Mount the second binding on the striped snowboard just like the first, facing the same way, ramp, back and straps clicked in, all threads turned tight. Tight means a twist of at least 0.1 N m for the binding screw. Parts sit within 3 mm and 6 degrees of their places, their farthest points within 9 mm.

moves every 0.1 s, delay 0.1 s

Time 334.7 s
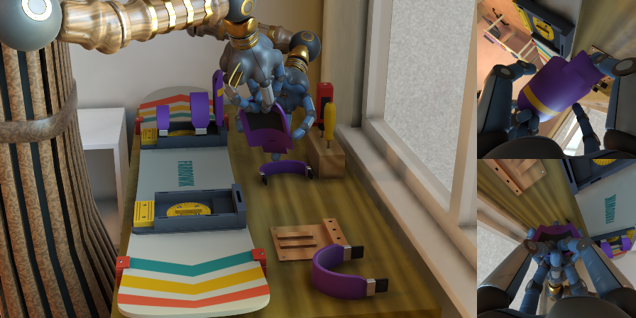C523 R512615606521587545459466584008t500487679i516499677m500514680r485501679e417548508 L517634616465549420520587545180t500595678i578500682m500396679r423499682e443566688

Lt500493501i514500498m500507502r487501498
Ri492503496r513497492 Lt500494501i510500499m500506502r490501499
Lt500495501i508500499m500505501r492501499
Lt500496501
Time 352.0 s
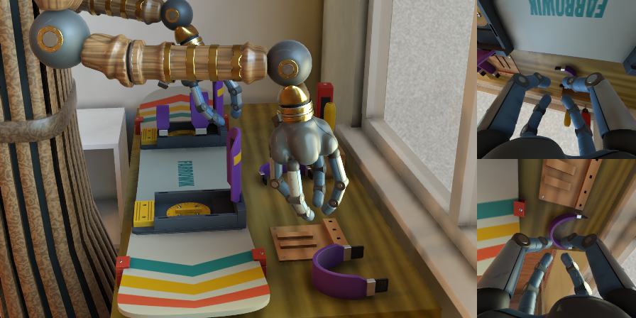C523 R535649538513599501588488454033t500474679i526500679m500526679r474500679e427568559 L491641660543588481431546556040t500530679i530500679m500470678r471500679e362555697

R505532493499507509500
R504527495499505507500
R502521496498503504500
R500513498
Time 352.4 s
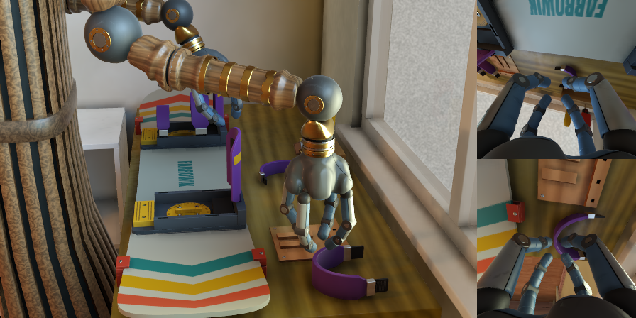C523 R537664536501600502584500446033t500474679i526500679m500526679r474500679e444568573 L491641660543588481431546556040t500530679i530500679m500470678r471500679e362555697

R499506499499501500500
hold
hold
R499499500
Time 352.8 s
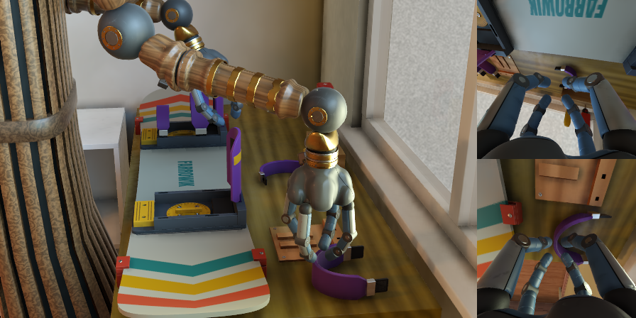C523 R537666535500600501583500445033t500474679i526500679m500526679r474500679e445568574 L491641660543588481431546556040t500530679i530500679m500470678r471500679e362555697

hold
hold
R499504500
R499509499
R499514499499500500500e509499508
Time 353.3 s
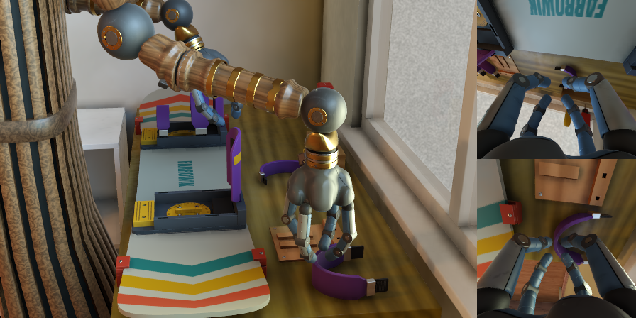C523 R537669535500600501583500445033t500474679i526500679m500526679r474500679e446568574 L491641660543588481431546556040t500530679i530500679m500470678r471500679e362555697

R499517499e510498509
R499517500e510498507
R500515500
R499512500
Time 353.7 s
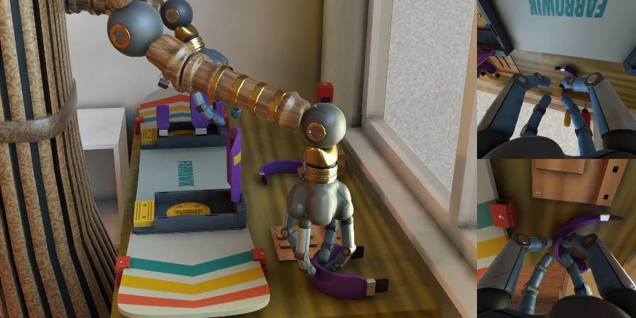C523 R537677535500600500583500445033t500474679i526500679m500526679r474500679e451567578 L491641660543588481431546556040t500530679i530500679m500470678r471500679e362555697

R499508500
hold
R499500500
Rt500503500i497500500m499497500r502500500
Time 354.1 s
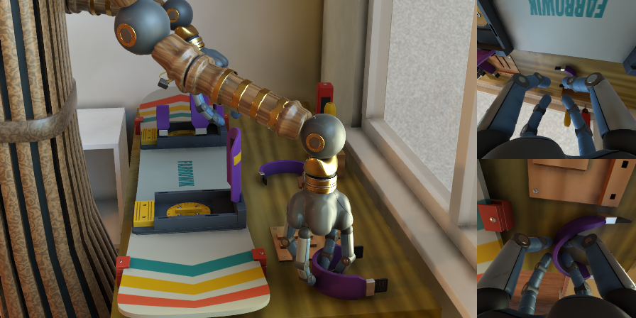C523 R537679535500600500583500445033t500474679i526500679m501526679r474500679e452567578 L491641660543588481431546556040t500530679i530500679m500470678r471500679e362555697

Rt500505500i495500500m499495500r504500500
Rt500505500i494500500m500494500r504500500
Rt500505500i494500500m500494500r505500500
Rt500505500i494500500m500494500r505500500
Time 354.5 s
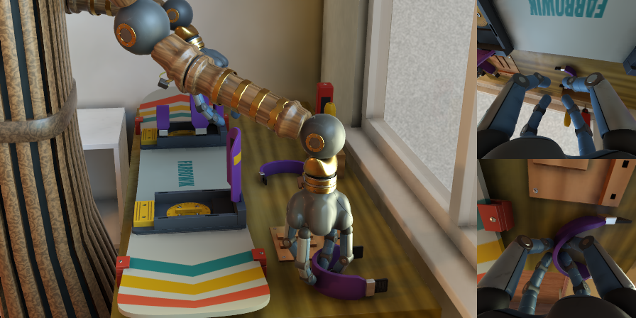C523 R537679535500600500583500445022t500479679i521500680m500521679r478500679e452567578 L491641660543588481431546556040t500530679i530500679m500470678r471500679e362555697

Rt500500499i499500499m500494499r505500500
Rt500502499i497500498m500497498r501500499
Rt500506497i491499495m500493496r506500496
Rt500510495i486499493m499489493r511500493
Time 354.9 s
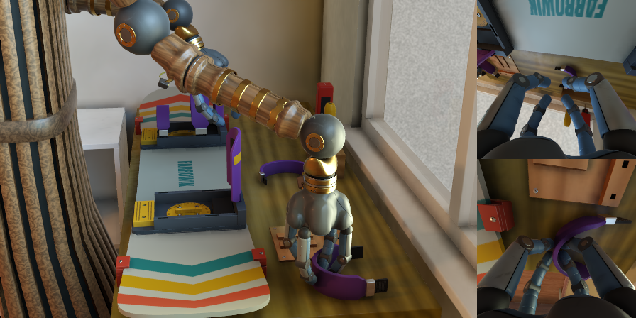C523 R537679535500600500583500445018t500481679i519500679m501518679r480500679e452567578 L491641660543588481431546556040t500530679i530500679m500470678r471500679e362555697

Rt500511494i484499492m499485492r515500492
Rm499487493r514500493
Ri486497493
Rt500508496i489496494m498492496r511500495
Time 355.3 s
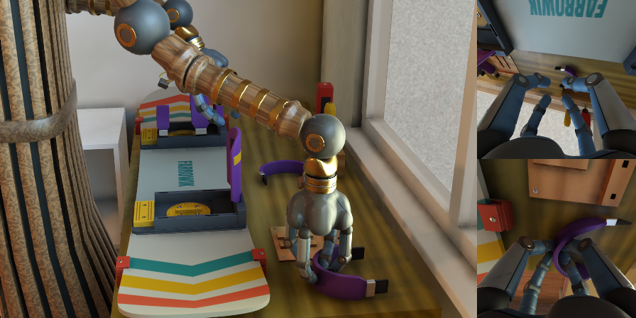C523 R537679535500600500583500445013t500482678i516502678m501515677r481500678e452567578 L491641660543588481431546556040t500530679i530500679m500470678r471500679e362555697

Rt500507497i491496496m497494497r508500496
hold
hold
R499496501i491495495
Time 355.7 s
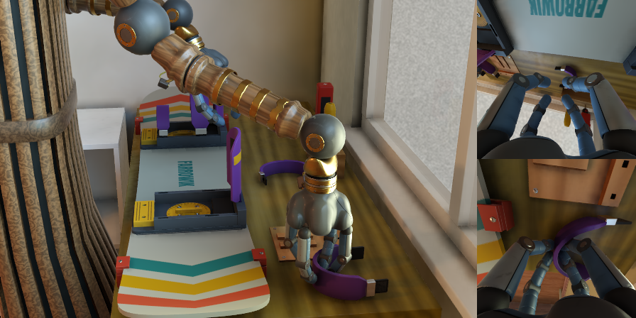C523 R537679535500600500583500445014t500482679i517502679m501516678r481500678e452567578 L491641660543588481431546556040t500530679i530500679m500470678r471500679e362555697

R499492501
R499484500
R499477500i491495495m496494497r509501495
R499477501t500508496i490494495r510501495
